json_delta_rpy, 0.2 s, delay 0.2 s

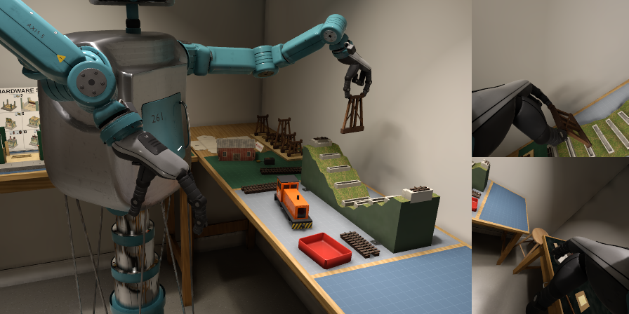R 372 -430 307, 0 0 -100, 100 0 0, 96, tips 15 -12 123, 21 106 124, 4 106 125. L 564 446 376, 0 0 -100, -65 -76 0, 37, tips 15 -11 124, 15 -81 125, 6 -45 63. Base. Camera 682 -951 608, -33 89 -32, 93 36 2

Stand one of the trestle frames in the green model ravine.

{"left": {"grip": 0.22}, "base": {"forward": -3.6, "left": -18.5, "turn_left": -2.5}}
